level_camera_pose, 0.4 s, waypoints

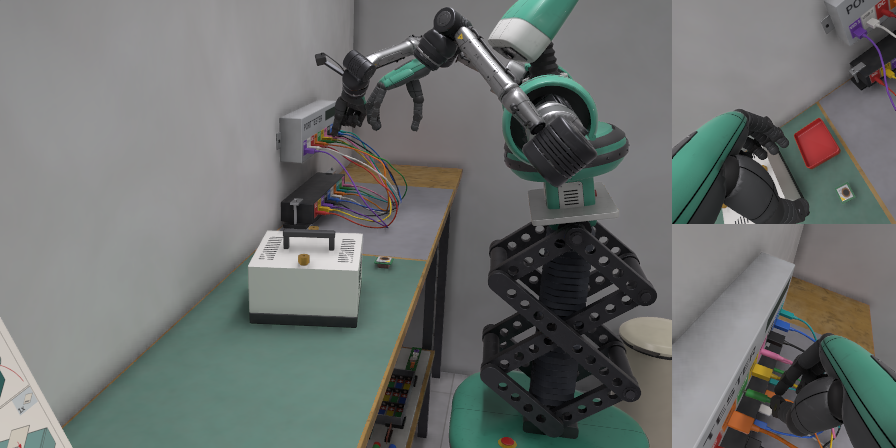R 3 319 1804, -36 93 6, 28 4 96, 0, tips 16 39 122, 17 53 123, 6 43 73, -10 40 65, -21 39 58. L 125 231 1406, 0 100 0, 98 0 -22, 61, tips 15 -9 125, 21 -85 126, 4 -85 125, -12 -86 122, -27 -87 110. Base. Camera 538, 0 30 95, 100 -1 0
R501580701464593506528504596000t500500500i500500500m500500500r500500500l500500500 L531558601500600500598500478061t500500500i500500500m500500500r500500500l500500500 B500500500

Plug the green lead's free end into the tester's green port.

R501580701464593506528504596004t499494502i498507502m500500501r500500501l500500501 Li500501500
